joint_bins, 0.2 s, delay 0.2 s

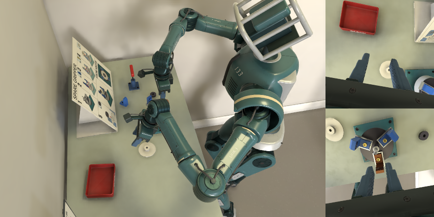R joints 99 6 -90 88 -82 91 59, 419 53 1043, 1 -1 -100, 40 -92 1, 24. L joints 79 67 -69 120 -111 88 60, 476 301 1054, 44 7 -89, 16 -99 1, 42. Torso joints 422. Base. Camera 249 908 2006, 12 -63 -77, -98 -18 -1

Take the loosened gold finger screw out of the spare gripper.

127 128 128 128 128 128 128 56 128 128 128 128 128 128 128 97 128 128 128 128
